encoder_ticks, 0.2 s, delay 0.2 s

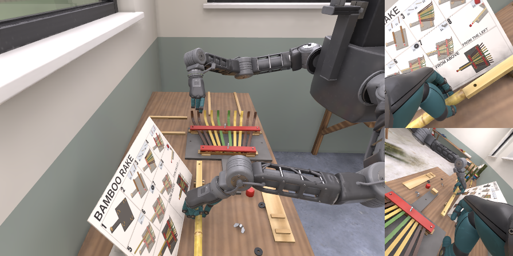R joints 73 20 -52 68 88 -85 -44, 622 -51 181, 0 0 -100, 9 100 0, 25, tips 16 19 106, 16 75 108, 6 43 74, -10 40 66. L joints 53 46 -48 74 58 -58 8, 690 353 30, 1 -1 -100, -98 18 -1, 15, tips 15 -31 124, 24 -61 125, 7 -61 125, -10 -41 57. Torso joints 277. Base. Camera 771 818 650, -11 -84 -54, -99 14 0
2874,2272,1455,2816,3048,1081,1544,25,16,19,106,16,75,108,6,43,74,-10,40,66,2648,2570,1505,2887,2703,1390,2140,15,15,-31,124,24,-61,125,7,-61,125,-10,-41,57,277,0,0,2048

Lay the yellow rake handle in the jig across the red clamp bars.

2874,2272,1455,2817,3049,1081,1544,25,16,19,106,16,75,108,6,43,75,-10,40,66,2666,2601,1512,3025,2681,1299,2242,0,17,-50,117,22,-51,122,5,-51,121,-10,-43,56,277,0,0,2048
